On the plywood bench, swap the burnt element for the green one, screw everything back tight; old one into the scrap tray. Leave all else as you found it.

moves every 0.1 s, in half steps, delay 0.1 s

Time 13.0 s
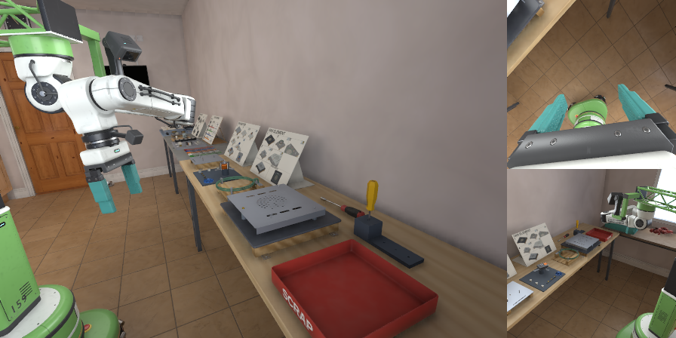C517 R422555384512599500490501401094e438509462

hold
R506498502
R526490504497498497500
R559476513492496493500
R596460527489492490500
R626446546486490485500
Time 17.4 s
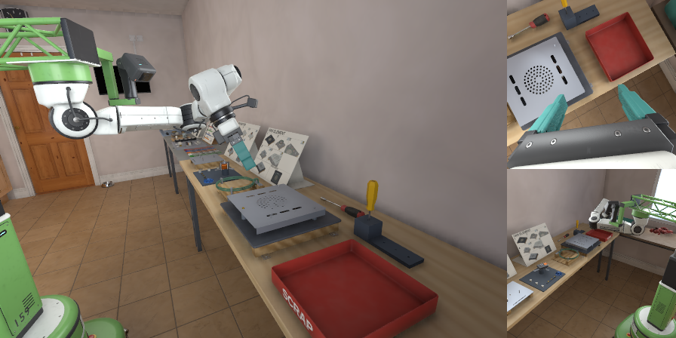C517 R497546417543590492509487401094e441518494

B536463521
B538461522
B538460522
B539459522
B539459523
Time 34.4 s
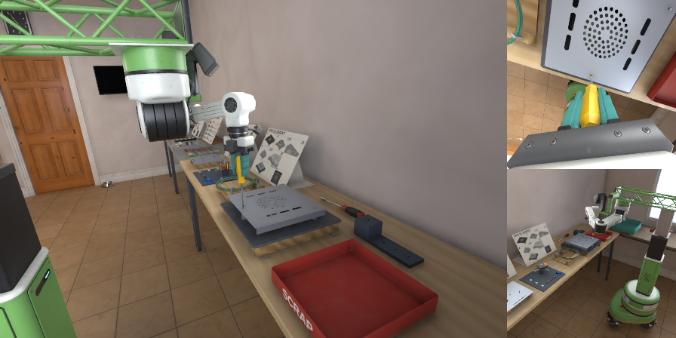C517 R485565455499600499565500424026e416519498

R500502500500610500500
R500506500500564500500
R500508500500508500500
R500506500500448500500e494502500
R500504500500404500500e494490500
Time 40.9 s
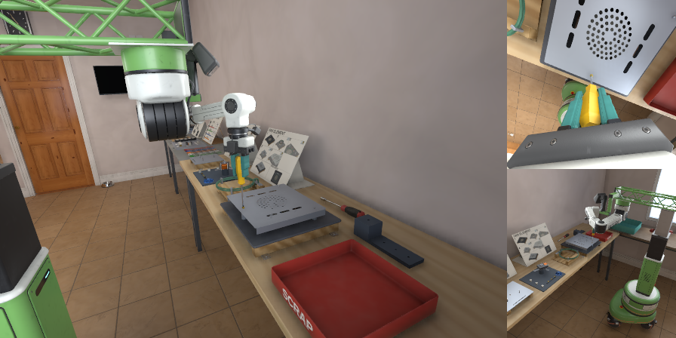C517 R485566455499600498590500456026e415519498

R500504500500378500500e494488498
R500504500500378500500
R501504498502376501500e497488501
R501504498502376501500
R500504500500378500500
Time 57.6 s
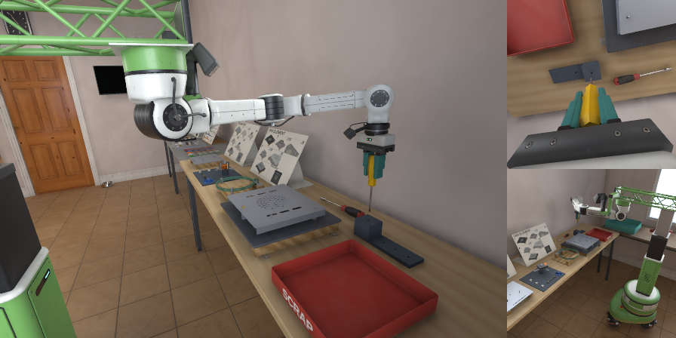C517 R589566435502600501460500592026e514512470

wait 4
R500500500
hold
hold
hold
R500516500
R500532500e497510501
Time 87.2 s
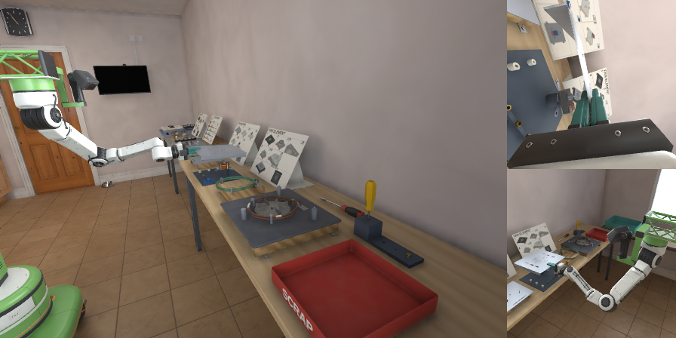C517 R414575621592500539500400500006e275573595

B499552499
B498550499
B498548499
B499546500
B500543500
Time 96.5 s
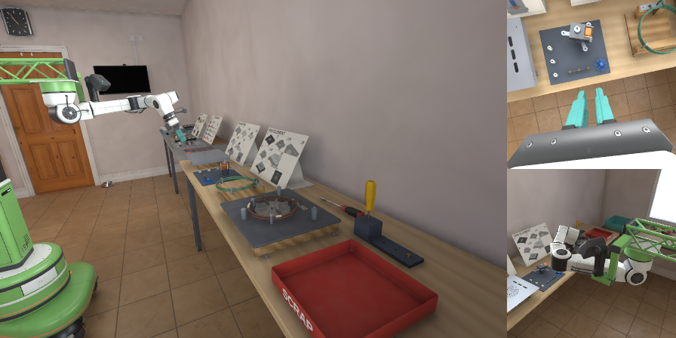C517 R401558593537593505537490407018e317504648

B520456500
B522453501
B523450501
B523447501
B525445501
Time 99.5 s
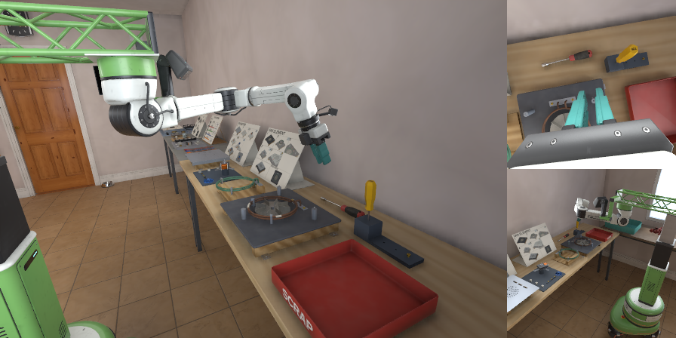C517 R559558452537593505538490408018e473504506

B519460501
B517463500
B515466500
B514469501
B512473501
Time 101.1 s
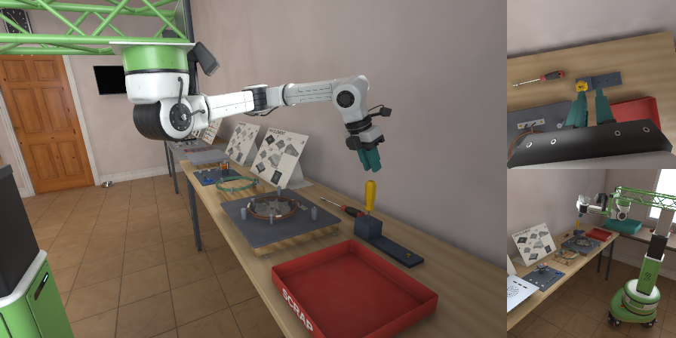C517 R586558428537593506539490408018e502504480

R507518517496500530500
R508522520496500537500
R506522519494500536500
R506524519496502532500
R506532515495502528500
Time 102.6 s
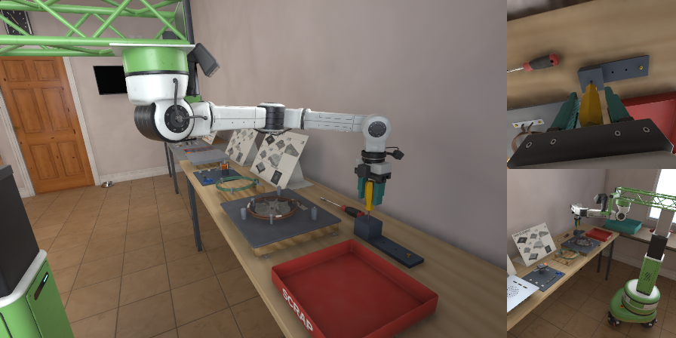C517 R588587435500600500540500408048e513519469

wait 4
R501498498
hold
hold
hold
R500498500501502498500
R501498498501504498460
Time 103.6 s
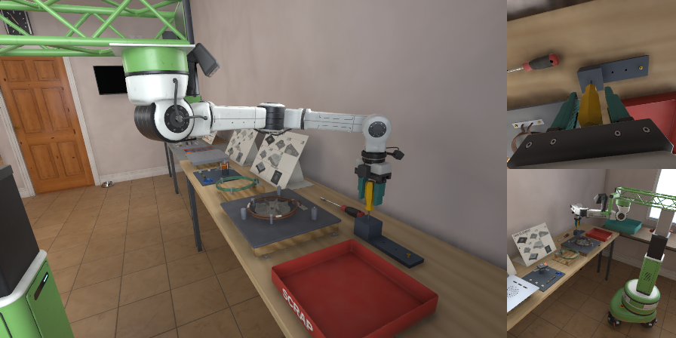C517 R588586435500600500540500408048e514519469

R500500500501502498460
R498500499500502500460
hold
hold
R500500500500498500461
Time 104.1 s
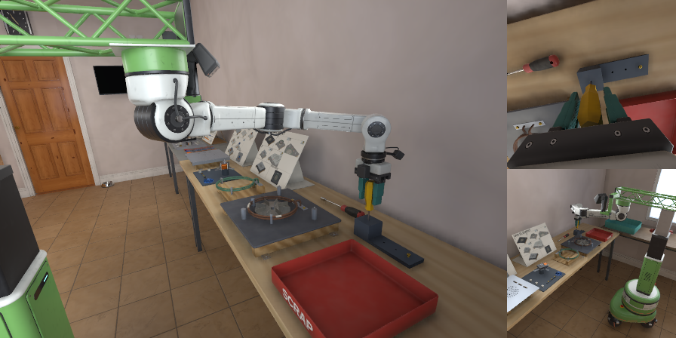C517 R588586435501600501538500408035e513519469

hold
hold
hold
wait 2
R501500498e497530497
Re492548498
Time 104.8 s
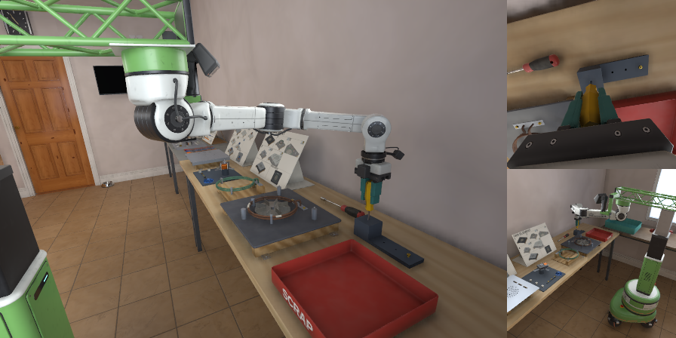C517 R588586435501600501539500408026e513519469

Re494550494
Re494552492
Re492552491
Re494538492
R500500500
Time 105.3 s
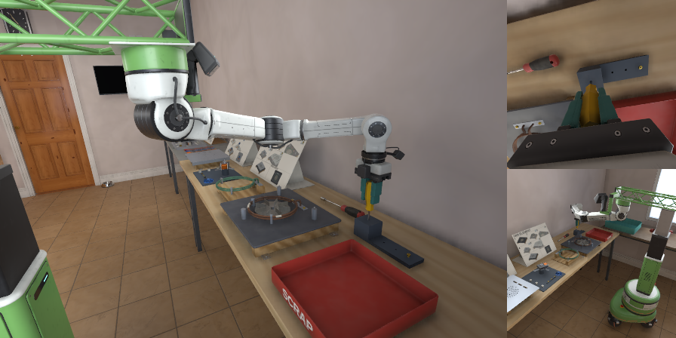C517 R588586435501600501539500408026e512531468

hold
hold
R500482500497500501500
R502462501496500505500
R502440501
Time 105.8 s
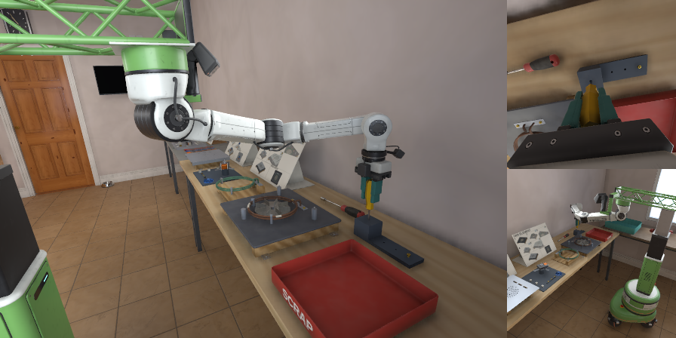C517 R588583435499600499539500408026e513532467

R503428499
R501420498
R494422500
R464436513e478452535
R434450527e453444560
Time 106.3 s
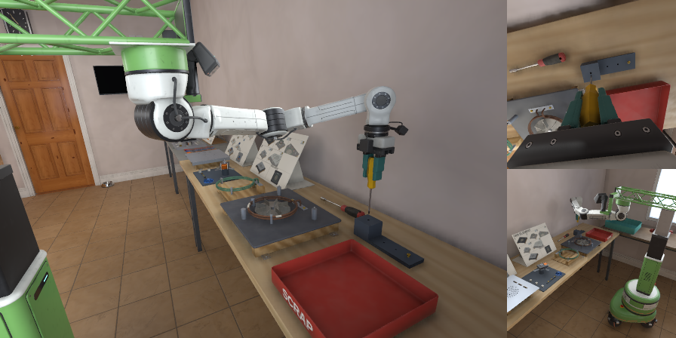C517 R588565435499600499539499408026e514524467

R420470545499502502500e430452574
R418488557e425468568
R417498566499502502500e418488564
R419500566e416502557
R421504567499502502500e417512548
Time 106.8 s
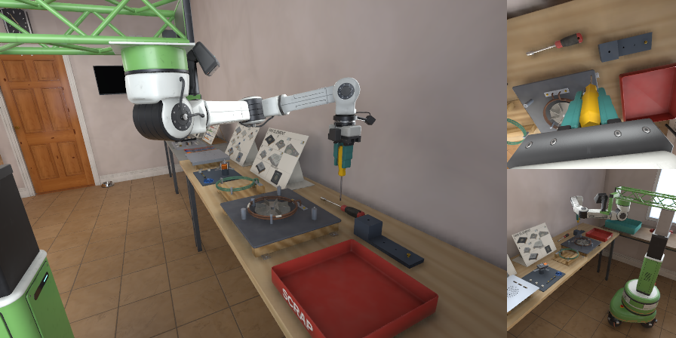C517 R567560448499600499537500407026e497514484

R421502567e414520543
R421502569499502502500e414526537
R424506566e416528531
R441514550500502500500e432514522
R462530532e451510514
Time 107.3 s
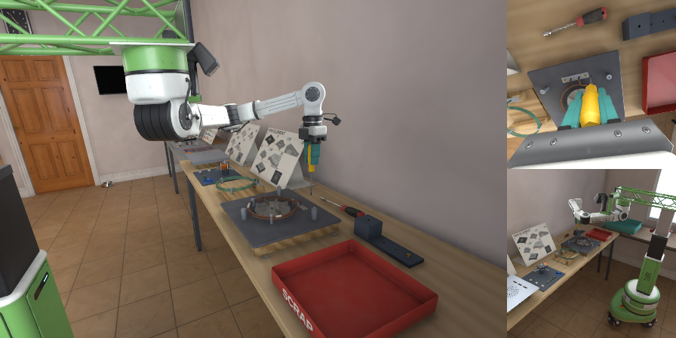C517 R546561466498600499536499407026e474520495

R482532515e475504506
R494528504e486500504
R500516500
R500508500
R500504500
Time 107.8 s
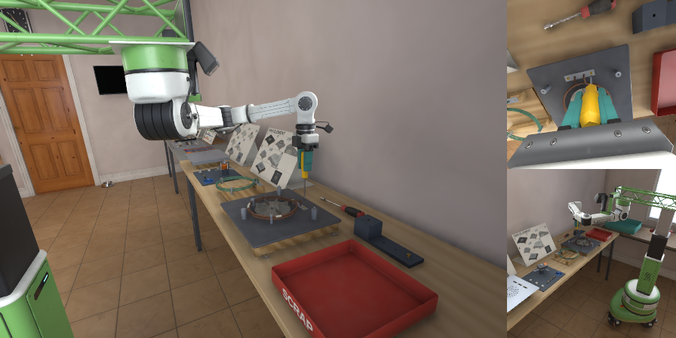C517 R543568469498600499535500406026e467521497

hold
hold
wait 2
R498512499
R498522499
R498528499
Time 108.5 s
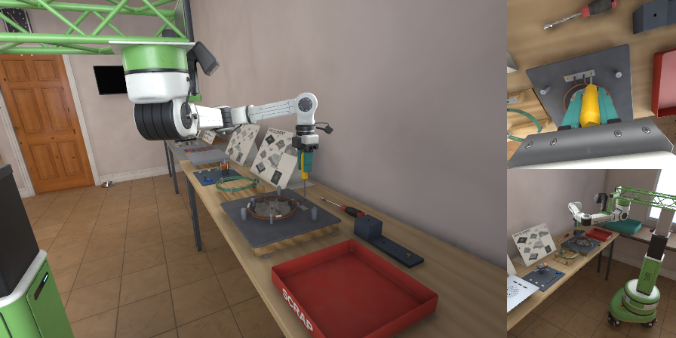C517 R543570469498600499535500406026e467522497

R500526500
R500522500
R500514500500494500500
R498508499500468500500
R498502499500438500500
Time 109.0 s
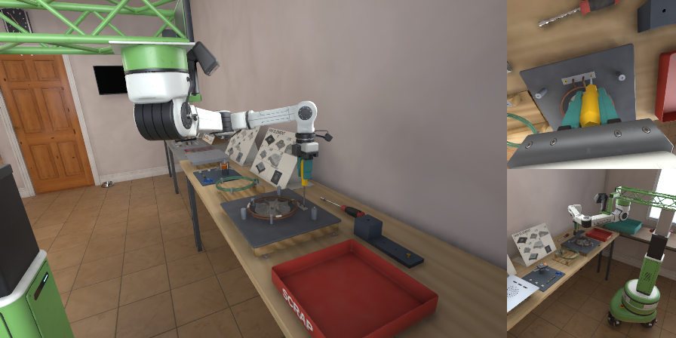C517 R543576469498600499537500407026e466525496

R500502500500422500500e498510499
R500502500500416500500
R498502499500404500500
R498502499500390500500e497516497
R498502499500382500500
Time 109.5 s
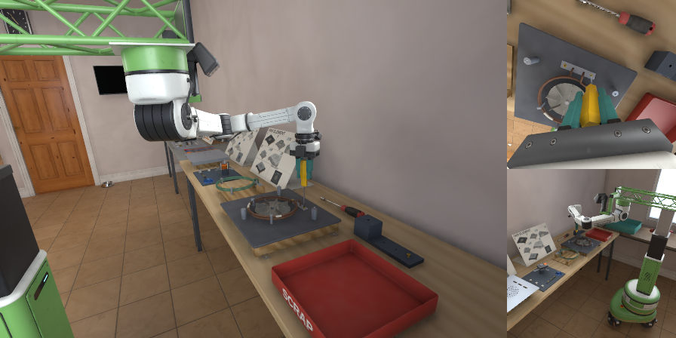C517 R543576469500600498588500453026e465529496

R500502500500378500500
R500502500498378499500
R500502500498380499500e497522495
R498502499500380500500
R499502497500380500500
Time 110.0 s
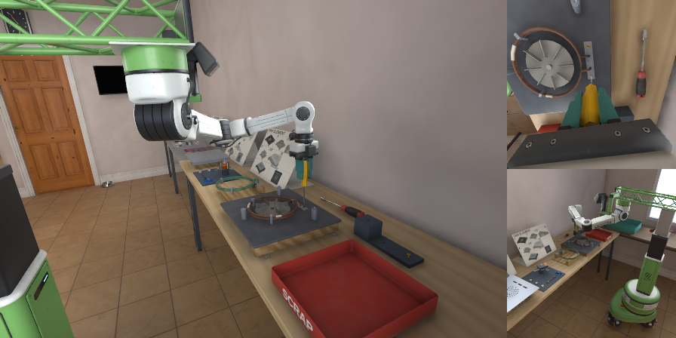C517 R542576469502600499582499557026e465534495

R500502500498380499500e503526490
R500502500498380499500
R500502500498380499500
R501502498500380500500e508528488
R501502498500380500500
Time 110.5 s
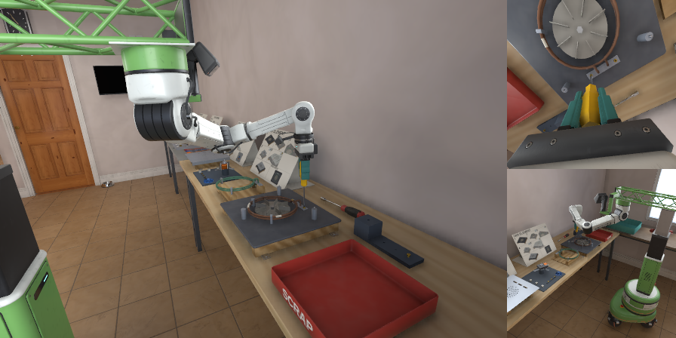C517 R542576469502600501487499599026e466541492

R500502500498380499500e506522489
R500502500498384499500e501504498
R500502500498388499500e501488504
R501502498500388500500e499476510
R501502498500386500500e499474510
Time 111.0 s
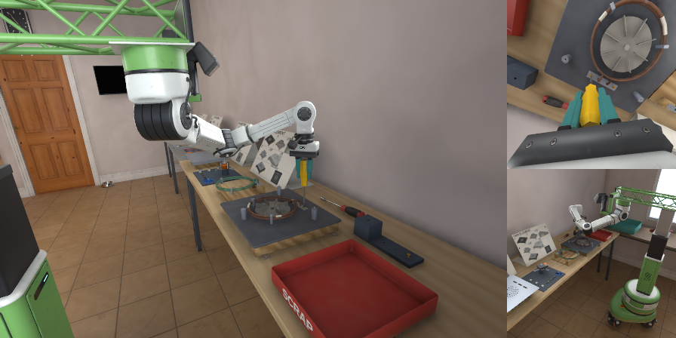C517 R543576469500600502407500536026e467543491

R500502500500386500500e496472511
R500502500500386500500e496472511
R500502500501384498500e499490504
R498502499500382500500
R500502500500412500500
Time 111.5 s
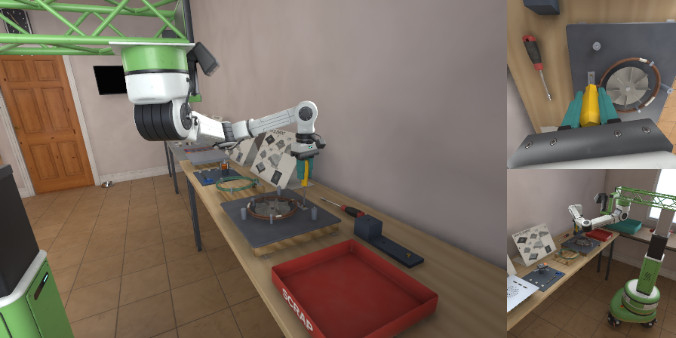C517 R543576469498600502423500437026e468537493

R500502500500458500500
hold
hold
R500500500500504500500e497494503
R500494500500516500500e494474511
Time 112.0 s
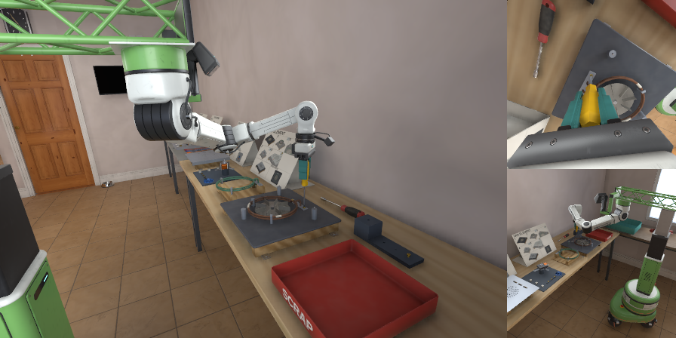C517 R543576469498600501454500411026e468540492

R500488500500536500500e494450517
R499488497500570500500e493430521
R498494499500600500500e491446516
R498498499500616500500
R500498500500618500500e494484504
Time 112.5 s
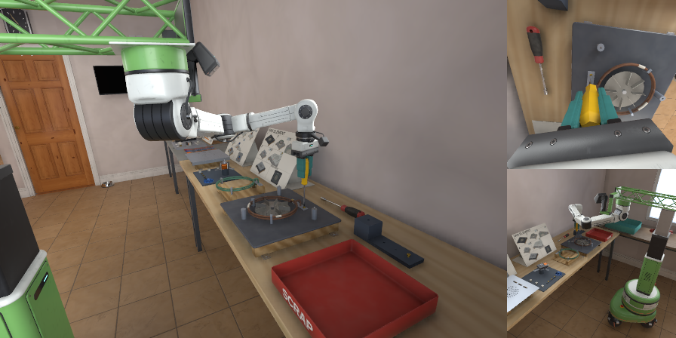C517 R543574469499600502418500443026e467528496

R500498500500618500500
R500498500500618500500e494482504
R500500500500620500500
R498500499499620502500e494482504
R498500499499618502500
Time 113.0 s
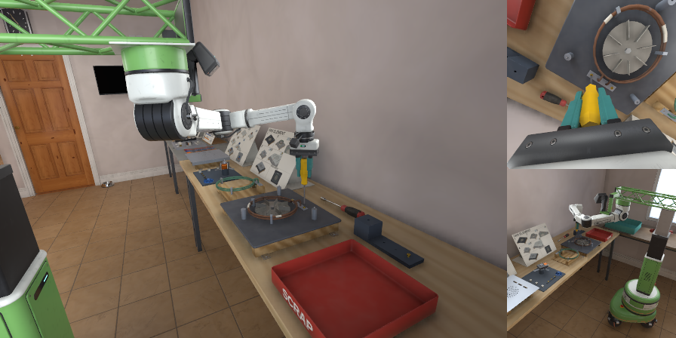C517 R543574469501600502418500557026e465523497

R500498500500618500500
R500498500500618500500e492488504
R500500500500618500500
R500500500500618500500
R500500500500620500500
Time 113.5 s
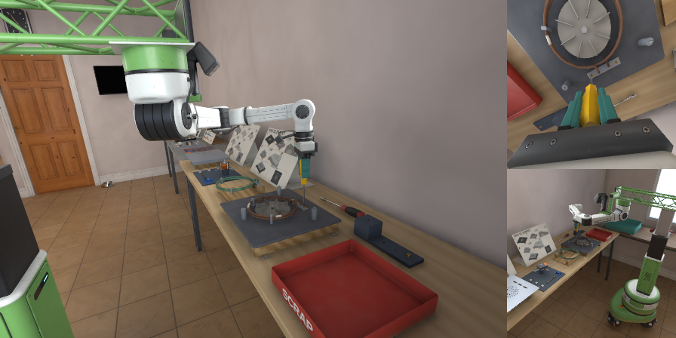C517 R542574469502600500513500599026e464521497

R500498500500620500500
R500498500500618500500
R500500500501618498500
R500500500501620498500
R500500500500620500500
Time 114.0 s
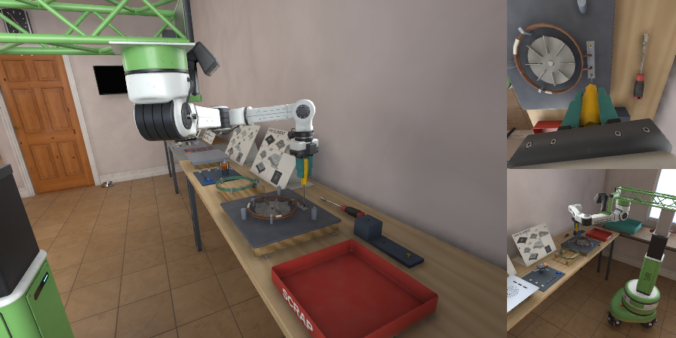C517 R543574469501600498590500544026e464521497

R500500500502618501500
R500500500500618500500
R500498500500620500500
R500498500500620500500
R498500499500610500500e505510497
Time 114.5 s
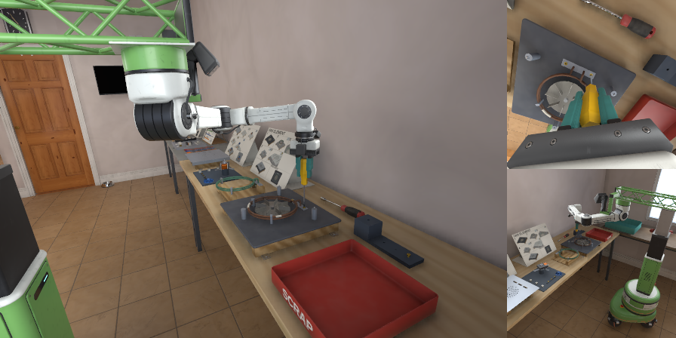C517 R543574469499600498573500431026e466520497

R500506500500564500500
R501510498500508500500
R500506500500448500500
R498502499500402500500
R498502499500382500500e496514499
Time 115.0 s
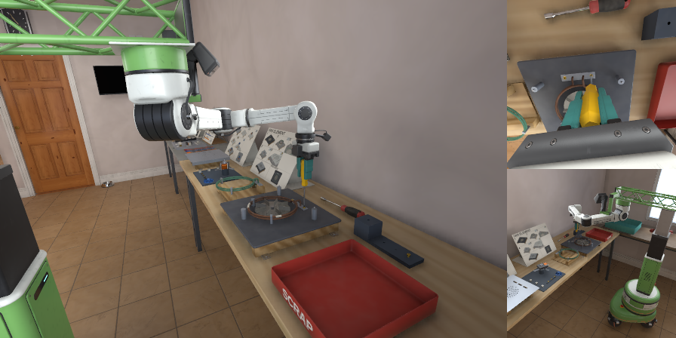C517 R543576469499600499563500422026e466524497

R498502499500378500500
R500502500500378500500
R500502500498376499500e497518497
R500502500498376499500
R498502499500378500500
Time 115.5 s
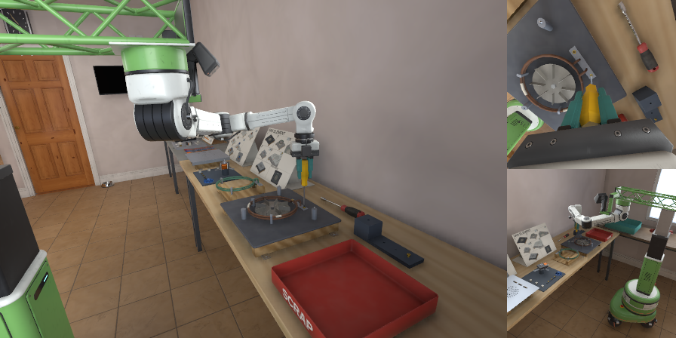C517 R543576469500600498599500511026e465527496

R498502499500378500500e499520496
R498502499498376499500
R498502499498376499500e499520496
R501502498498378499500
R501502498500378500500
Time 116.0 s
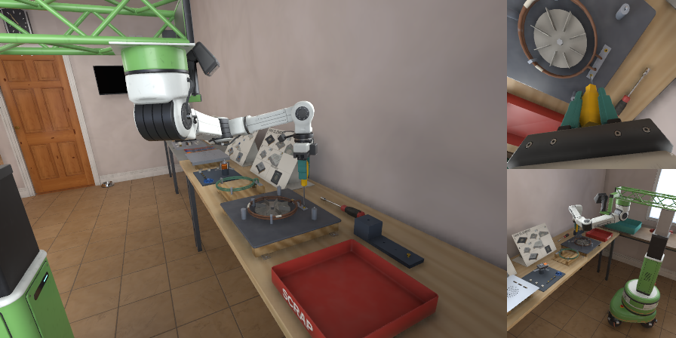C517 R542576469502600500534499594026e464532495

R500502500498376499500e505524491
R500502500498376499500
R500502500498378499500
R501502498500378500500e510526489
R500502500498376499500
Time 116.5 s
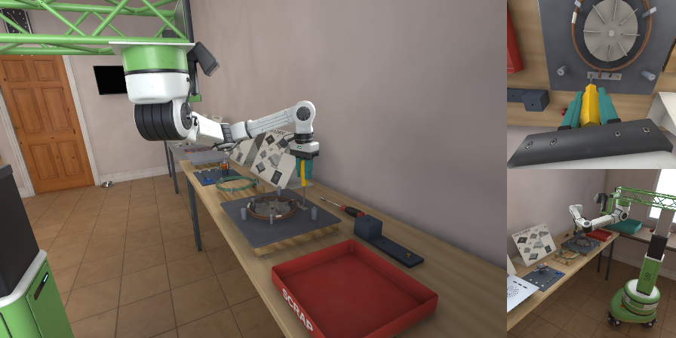C517 R543575469501600502430499572026e466539493

R500502500498376499500
R500502500498378499500e506524489
R498502499500382500500e500500500
R498502499501386498500e498482508
R500502500500384500500e499494504
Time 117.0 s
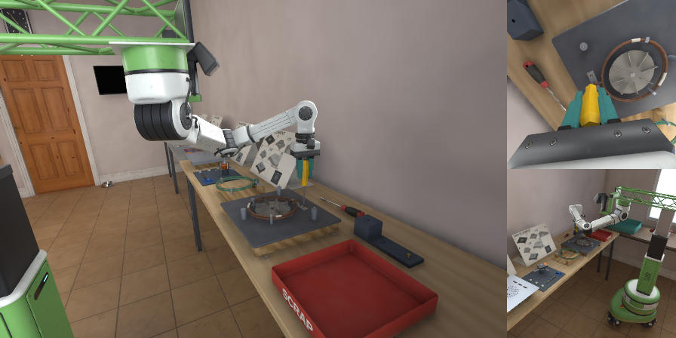C517 R543575469499600502405500470026e468543491

R500502500500384500500
R501502498500418500500
hold
R500502500498492499500
hold
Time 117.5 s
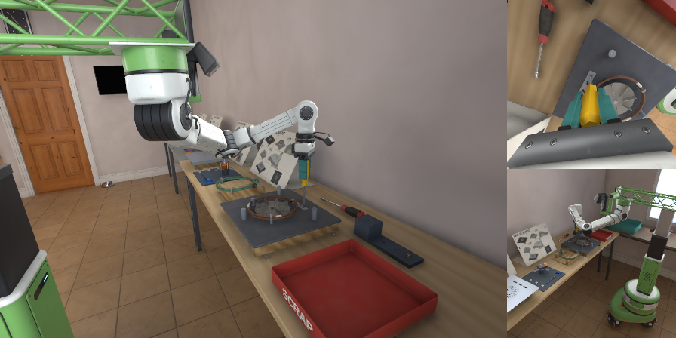C517 R543575469498600501453500412026e469545490

R500502500500500500500e497494503
R501496498500512500500e497478510
R501488498500530500500e494458517
R501486498500564500500e490416530
R498492499500596500500e484388535
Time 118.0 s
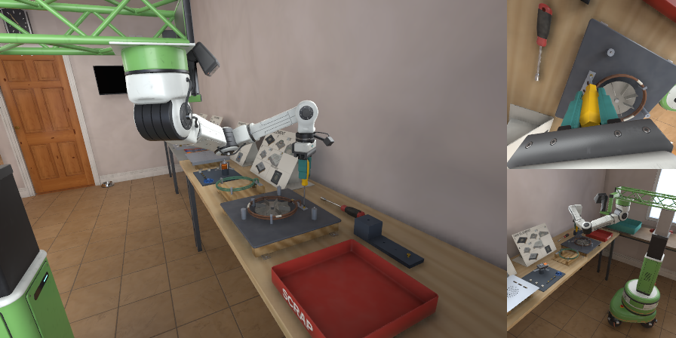C517 R543575469498600501445500417026e469540492

R497498501498614499500e486416523
R497498501498618499500
R500500500500618500500e494482504
R500500500500618500500
R500498500500618500500e499484502
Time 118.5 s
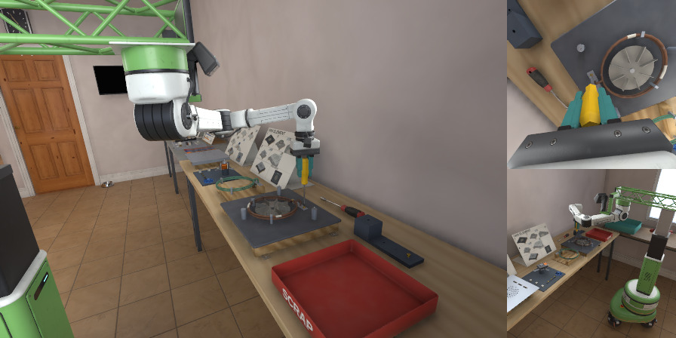C517 R542574469500600502400500501026e466523497

R498498499500618500500
R500498500500620500500
R500500500500620500500
R500500500502618501500
R498500499502618501500
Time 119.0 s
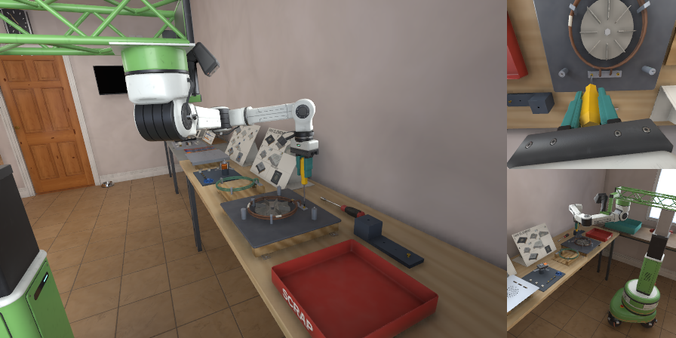C517 R543574469502600501455500590026e464521497

R500500500500620500500
R500500500500620500500
R500498500500618500500
R500498500500618500500
R500500500500620500500
